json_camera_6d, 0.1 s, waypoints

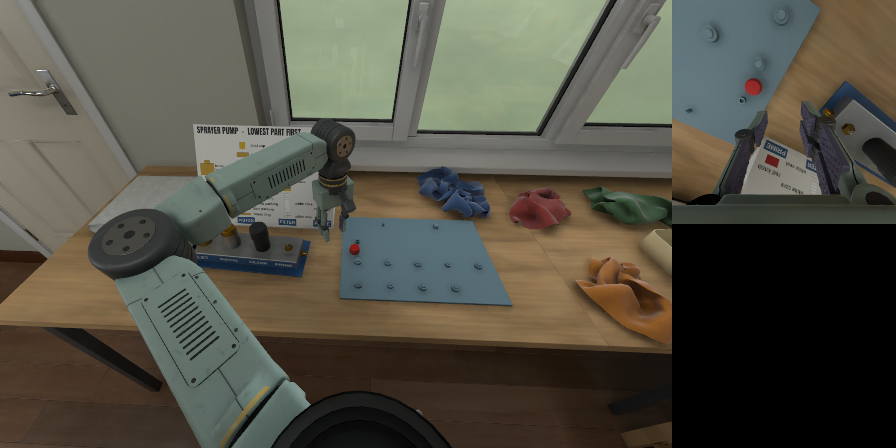R -7 11 693, 0 72 69, -89 32 -34, 42. Base. Camera 1321, 0 -72 -69
{"arm": {"position": [-0.007, 0.011, 0.693], "rotation": [0.465, 0.613, -0.639, -0.886, 0.320, -0.337], "gripper": 0.042}, "base": [0.000, 0.000, 0.000]}

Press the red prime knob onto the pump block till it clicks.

{"arm": {"position": [0.048, 0.030, 0.713], "rotation": [0.484, 0.605, -0.632, -0.875, 0.336, -0.348], "gripper": 0.042}, "base": [0.000, 0.000, 0.000]}
